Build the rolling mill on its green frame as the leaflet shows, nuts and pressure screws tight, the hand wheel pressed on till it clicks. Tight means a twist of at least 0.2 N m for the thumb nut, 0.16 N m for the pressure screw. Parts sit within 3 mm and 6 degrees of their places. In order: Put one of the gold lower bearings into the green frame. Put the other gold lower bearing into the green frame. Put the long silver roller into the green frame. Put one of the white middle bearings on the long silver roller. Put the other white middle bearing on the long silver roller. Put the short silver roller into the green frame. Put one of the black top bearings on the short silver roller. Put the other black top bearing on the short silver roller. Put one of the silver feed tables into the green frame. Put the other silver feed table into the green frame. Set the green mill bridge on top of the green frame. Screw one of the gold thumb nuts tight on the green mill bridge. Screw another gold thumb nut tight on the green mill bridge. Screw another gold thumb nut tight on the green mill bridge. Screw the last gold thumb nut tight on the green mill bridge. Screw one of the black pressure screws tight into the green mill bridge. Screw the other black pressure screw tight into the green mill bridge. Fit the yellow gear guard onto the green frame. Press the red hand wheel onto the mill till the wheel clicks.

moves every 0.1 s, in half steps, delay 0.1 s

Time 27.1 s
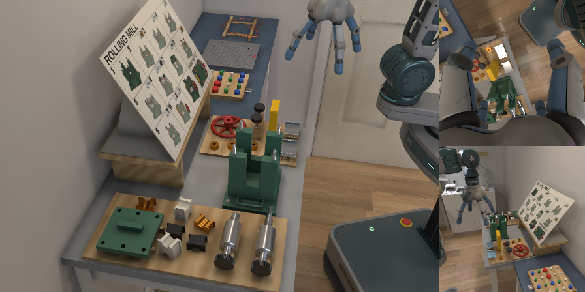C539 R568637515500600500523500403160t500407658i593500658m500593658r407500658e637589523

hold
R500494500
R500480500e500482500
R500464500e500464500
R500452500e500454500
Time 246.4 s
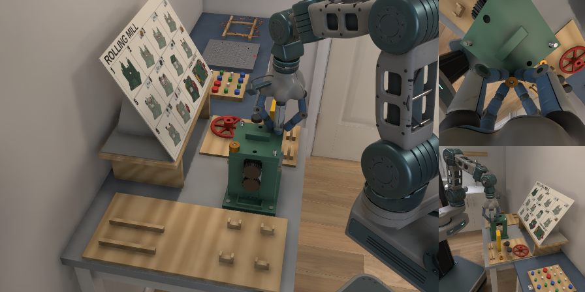C539 R539669479500600500531500595021t500480657i520500657m500520657r480500657e577576425

R502500501500622500500m501494497
R502500501502622501500m501494497
R502500501500622500500m501494497
R500500500500624500500m502494497
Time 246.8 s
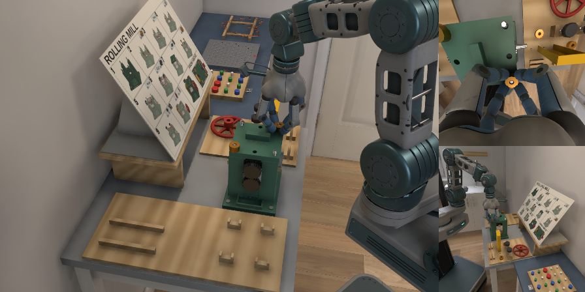C539 R539669479500600500594500535021t500480657i520500657m500520657r480500657e577576425

R500500500500624500500t500503499i495500498m501495498r506500498
R500498500500622500500t500501499i498500499m500498499r502500499
R500500500500606500500t500499500i501500500m500501500r499500500
R500500500500524500500t500498500i502500500m500502500r498500500
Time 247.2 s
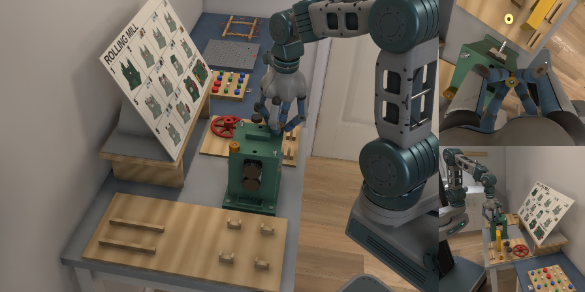C539 R539669479500600500586500450022t500479657i520500657m500520657r479500657e577576425

R500500500500434500500t500498500i502500500e500504496
R500500500500390500500
R502500501502382501500
R501500503500380500500
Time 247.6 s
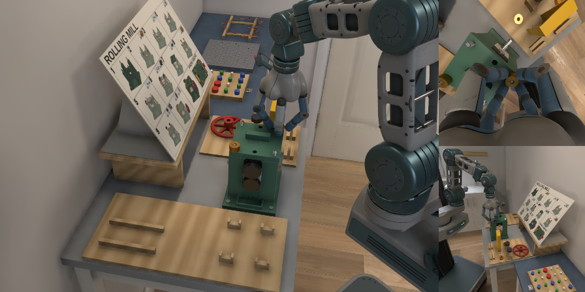C539 R539669479500600500600500491026t500477657i522500657m500522657r478500657e577576425

R499500502500380500500i501500500m500501500r499500500
R500500500500380500500r499500500
R500500500500382500500
R500500500500382500500t500499501i501500500m500501500r499500500e502504496
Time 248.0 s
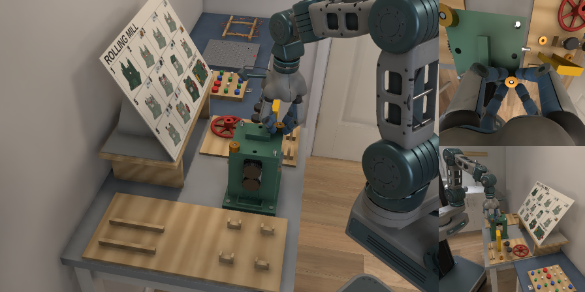C539 R539669479500600500570500571027t500477657i523500657m500523657r477500657e577576425

R500500500500380500500
R501498498500380500500
R500500500500382500500m500501500
R500500500500382500500
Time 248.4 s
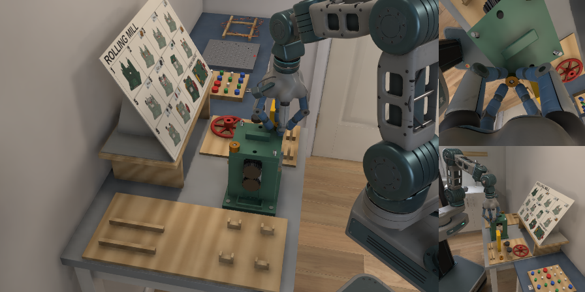C539 R539669479500600500491500600029t500476658i524500657m500524657r476500658e577576424

R500500500500382500500
R500500500501382498500
R500500500501380498500
R500500500500380500500e499506497
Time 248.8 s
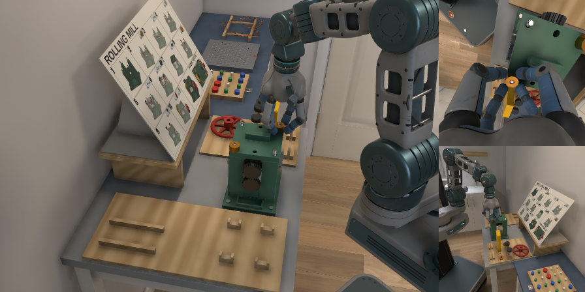C539 R539669479500600500418500557029t500476658i524500657m500524657r476500658e577576425

R502500501500382500500
R503500499500382500500
R499500502501382498500
R499500502501380498500
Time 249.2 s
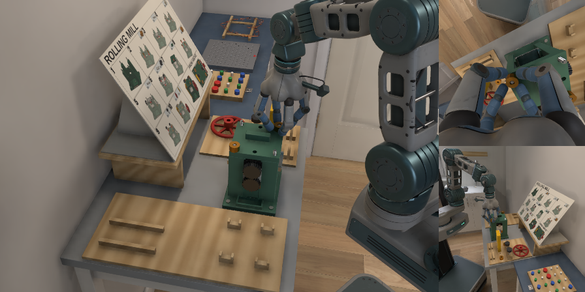C539 R539669479500600500403500474029t500476658i524500657m500524657r476500658e577576425

R500498500500380500500t500505500i496500500m500496500r505500500
R500500500500382500500
R500500500500390500500t500505500r505500500
R500500500500430500500t500503500m500501500r501500500
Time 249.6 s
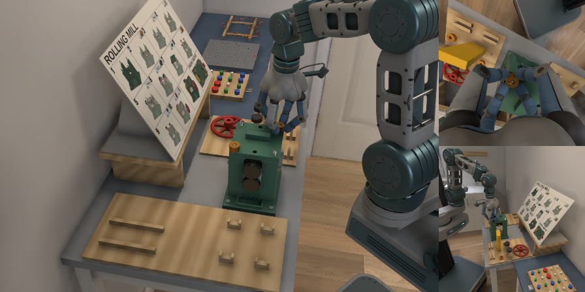C539 R539669479500600500457500410023t500480658i521500657m500522657r479500658e577576425

R500500500500474500500t500503498i496500498m500496498r505500497
R500500500500496500500t500505497i493500497m500492497r509500496
Rm500491497
Rm500493497
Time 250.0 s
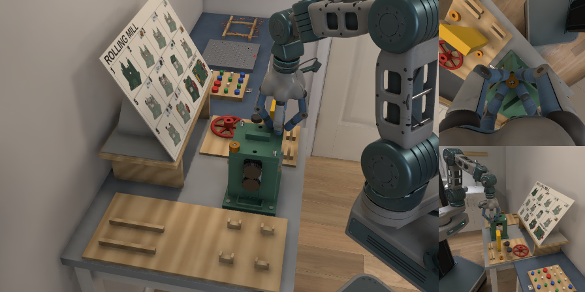C539 R539669479500600500478500403021t500481657i521500657m500521657r480500657e577576425

R501500498500526500500t500509496i486500494m500486494r514500493
R501500498500572500500t500515492i477500487m500477487r524500486
R500500500500606500500t500519489i473500483m500472483r529500482
R500500500500618500500
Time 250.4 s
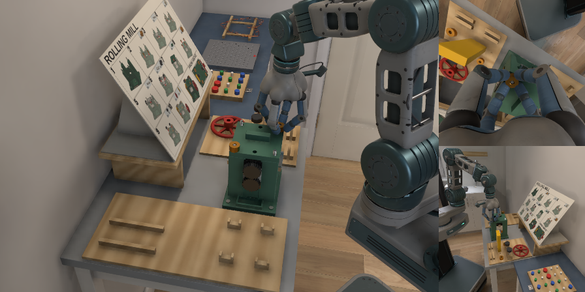C539 R539669479500600500446500416019t500482657i519500656m500520657r481500657e577576425

R500498500500620500500t500518490i474500484
R500498500500620500500
R500498500500618500500
R500498500500618500500
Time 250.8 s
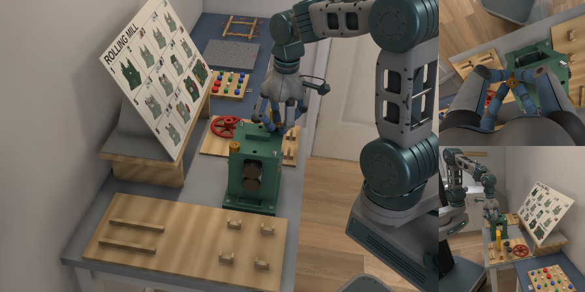C539 R539670479500600500401500487019t500482656i519500656m500520657r481500657e577576425

R499498502500620500500
R499498502500620500500
R499498502500618500500
R499498502500618500500
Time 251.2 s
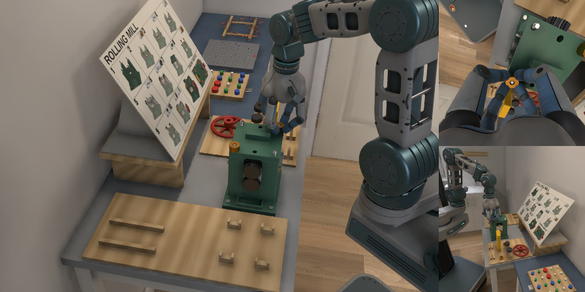C539 R539670479500600500426500568019t500482656i519500656m500520656r481500657e577575425

R501498503499620502500
R501498503499620502500
R501498503500620500500
R501498503500620500500e499506497
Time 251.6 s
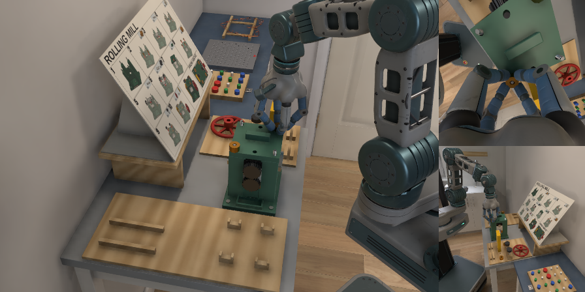C539 R539670479500600500504500600019t500482656i519500656m500520656r481500657e577575425

R501498503500620500500
R503498503502620501500
R503498503500620500500
R501500503500622500500
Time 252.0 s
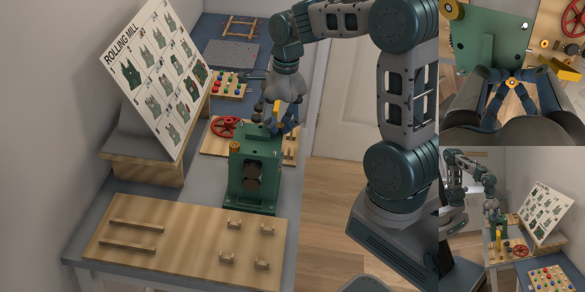C539 R538670479500600500578500562019t500482657i519500656m500520656r481500657e577576425

R503500503500624500500
R504500502500624500500
R503500503502624501500
R504500502500624500500
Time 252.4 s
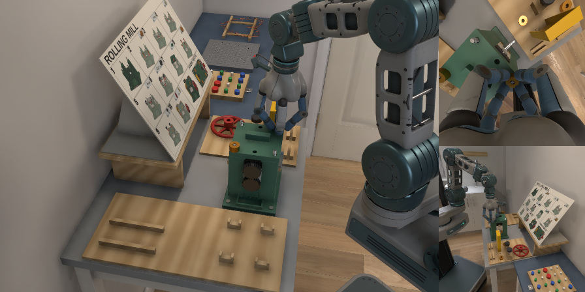C539 R538670479500600500598500480020t500482656i519500656m500521657r481500657e577576425

R504500502500596500500
R504500502500550500500
hold
R504500500
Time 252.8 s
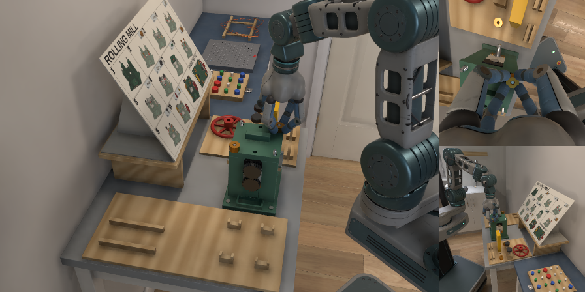C539 R538670479499600500574501433019t500482656i519500656m500521657r481500657e577576425

hold
Rt500513494i479500489m500478488r522500488
Rt500504498i493500497m500492497r508500497
Rt500499500i501500500m500501500r499500500
Rt500497500i503500500m500503500r497500500
Rt500497500i503500500m500503500r497500500
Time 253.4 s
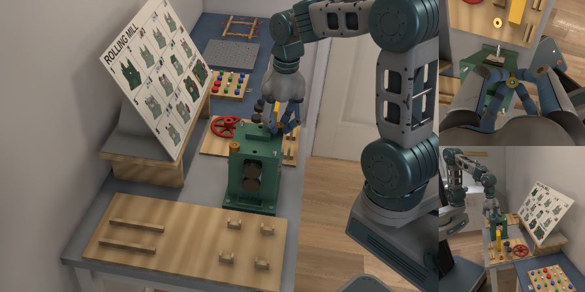C539 R538669479499600500574501432023t500480657i521500657m500522657r479500658e577576425

Rr498500499
Ri501500500m500500499
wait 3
Rt500500499
hold
R498500499m500500501
hold
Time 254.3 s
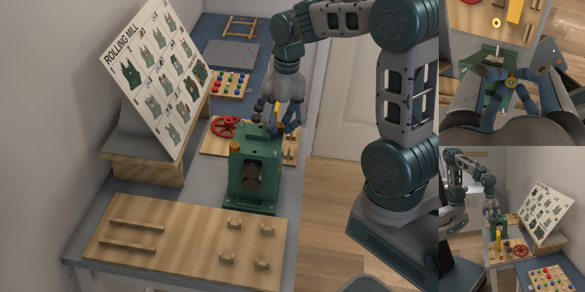C539 R539670479500600500573500432027t500478656i523500657m500523656r477500657e577576425

hold
Rt500499501m500501500r499500500
Rt500498501i501500500m500501500
Rt500498501i502500500r499500501
Rr499500501
Rm500501501
R500492500m500501500
R500480500r498500500
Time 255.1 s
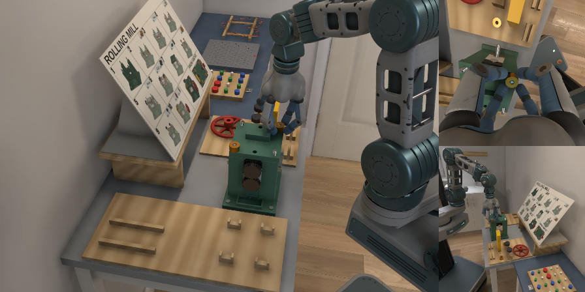C539 R538670479500600500573500432030t500476657i525500657m500524657r476500657e577576425

R500470500t500499500r499500500
R502466501
R502476501
R500490500
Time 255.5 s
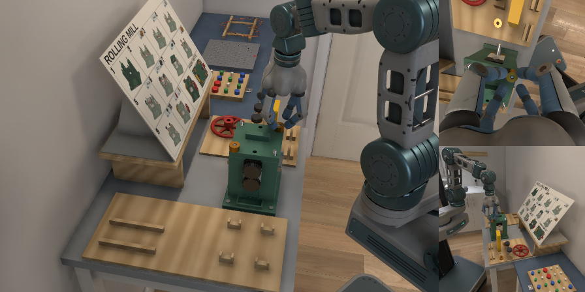C539 R539664479500600500573501432031t500475657i525500657m500525657r475500657e578575423

hold
R500500500
hold
R500498500500496500500r501500500
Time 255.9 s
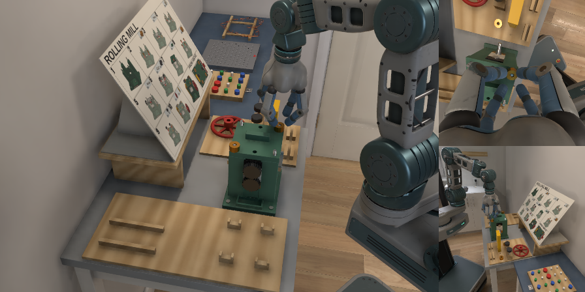C539 R539663479500600500573500432031t500475657i525500657m500525657r475500657e578575423

R498498504499480497500t500504498i493500497m500493497r508500497
R498498505499460497500t500500501i499500500m500499500r501500500
R497500507499434497500t500505498i492500497m500491497r509500496e493508506
R496498509498414499500t500511495i485500493m500484493r516500492
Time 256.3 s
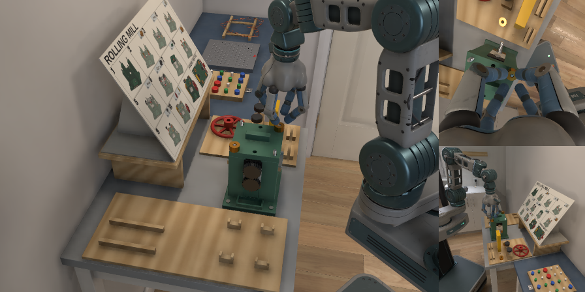C539 R538662480501600500586499449027t500476657i522500656m500522656r478500656e578575424

R493496510496406498500t500499501i503500502m500503502r496500502
R492498514497402497500r491500504
R490500513497400497500
R489500510495400498500
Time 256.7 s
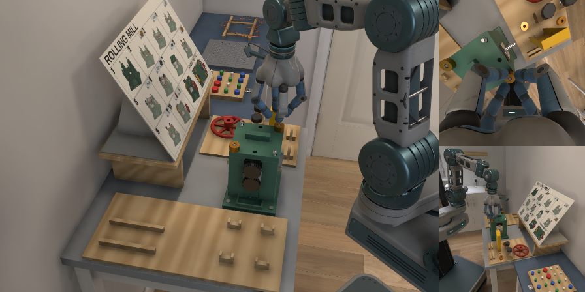C539 R537662482503600499599497516025t500477657i521500656m500521657r479500656e576576426

R488500512495402498500t500499500
R488500517495402498500
R486500516494400499500m500501500
R486502516492400499500e481510518
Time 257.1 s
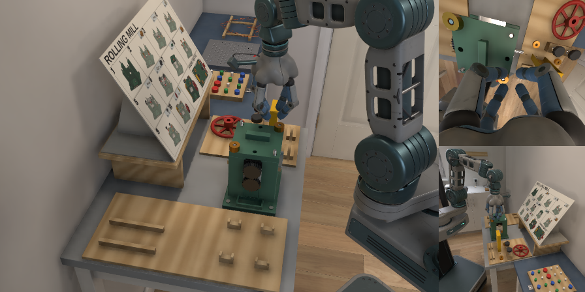C539 R534662485506600499563497577029t500476657i524500657m500524658r476500657e573577430

R485504518492402499500
R484506515492402499500
R485508519492402499500
R484510521490402498500
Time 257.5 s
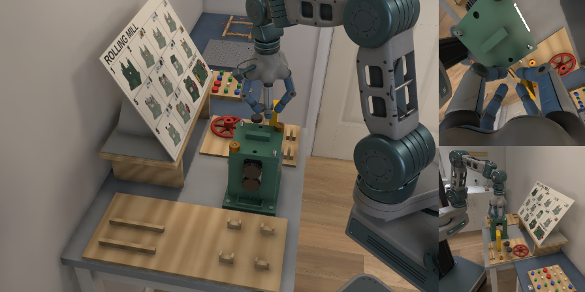C539 R531663488509600498496503600030t500476657i524500657m500525658r476500657e569578434

R485510519489402500500
R486510522489400500500
R487512523489400500500
R486516522487402499500
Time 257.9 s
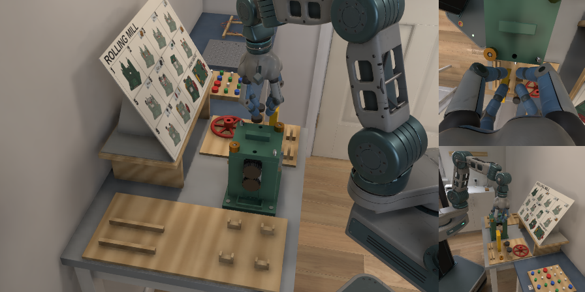C539 R528665492511599497437509577030t500476657i524500657m500525658r476500657e565579441

R487518523487402501500
R488520526487402501500e480512530
R490522526487402501500
R490526526485402500500
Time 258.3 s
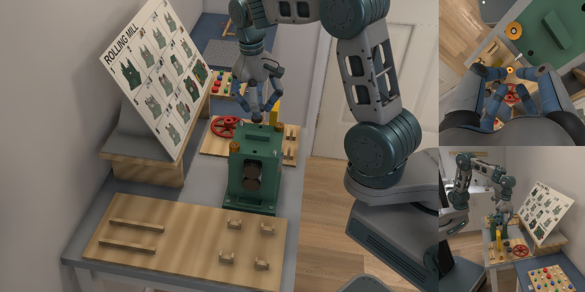C539 R526669498514599496401514506030t500476657i524500657m500525658r476500657e561581448

R493536534485404500500
R494548537487410501500
R498560528488434501500
R501568518493460501500
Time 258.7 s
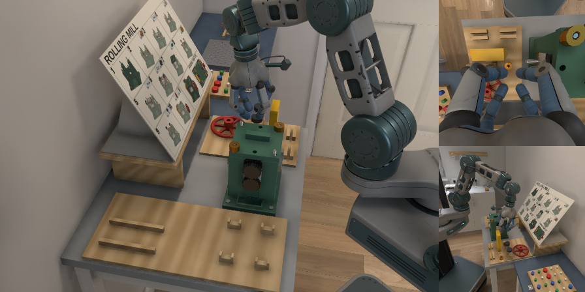C539 R524678505517599496419511442030t500476657i524500657m500525658r476500657e557583457

R505570509500482500500
R504568502
R503560499504500502500
R504550502
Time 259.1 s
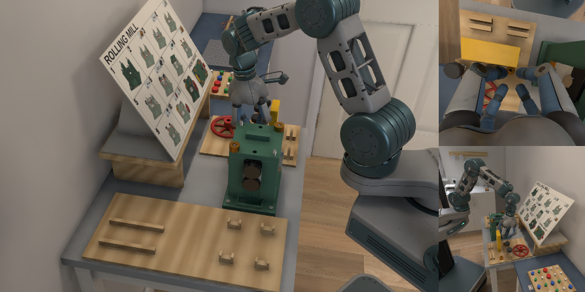C539 R525692506518598497427511433030t500476657i524500657m500525658r476500657e553588463

R502528501e493512501
R500508500502500501500
hold
hold
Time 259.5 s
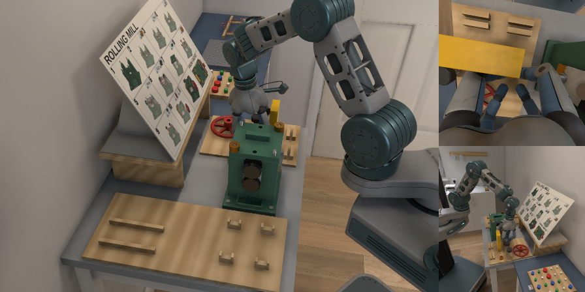C539 R525698506517599498427511433030t500476657i524500657m500525658r476500657e551590464

R502500501
hold
R498494499
R492474503500492500500
R484452506498478499500
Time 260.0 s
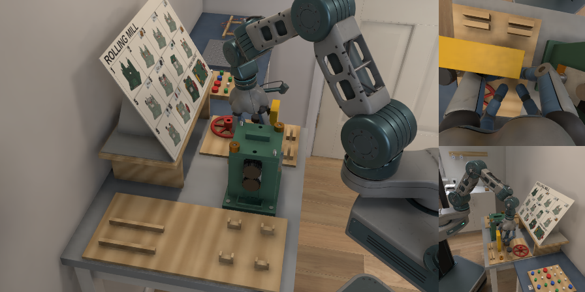C539 R525697506517599498427511433030t500476657i524500657m500525658r476500657e551590464

R477426507492454499500
R473418507487430499500
R479438508486414498500
R490470508484404497500
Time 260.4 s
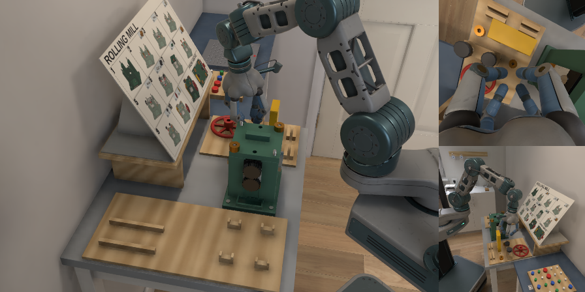C539 R521683508517598499452508413030t500476657i524500657m500525658r476500657e553586462

R501498507482400496500
R507512503482406496500e498502510
R509508500486430498500
R507500499490452498500
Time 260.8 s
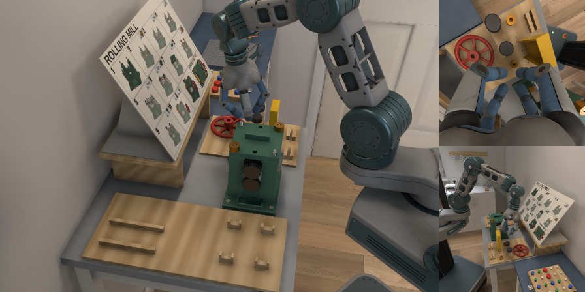C539 R520681509520598500519496402030t500476657i524500657m500525658r476500657e553585464

R507496503492462499500
R505498502494464499500e518488523
R504498500494466499500e534484542
R511508500494470499500e534490546
